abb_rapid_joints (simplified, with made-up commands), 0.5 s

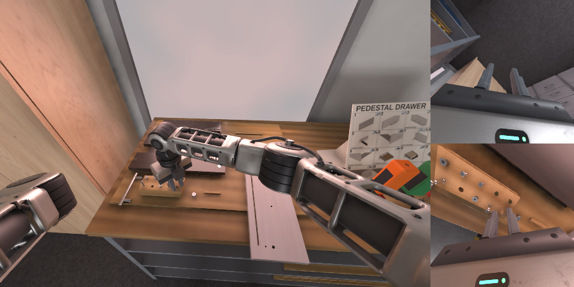R joints 66 -8 -81 56 64 -87 28, 463 88 67, 0 0 -100, 57 -82 0, 19. L joints 62 8 100 112 118 96 -87, 173 541 85, 0 0 -100, -57 82 0, 37. Torso joints 481. Base. Camera 124 -8 542, 75 -8 -66, -10 -99 0
T_ROB_R: MoveAbsJ [66.2,-8.2,-80.8,56.1,63.6,-87.0,28.4], v10, fine, tool0;
T_ROB_R: g_MoveTo 19.0;
T_ROB_L: MoveAbsJ [61.9,8.3,99.6,111.7,117.7,95.5,-86.5], v10, fine, tool0;
T_ROB_L: g_MoveTo 36.8;
Set_torso [481.0];
Set_base [0.0,0.0,0.0];

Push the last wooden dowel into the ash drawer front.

T_ROB_R: MoveAbsJ [66.4,-8.3,-82.4,55.5,64.7,-85.6,28.5], v20, fine, tool0;
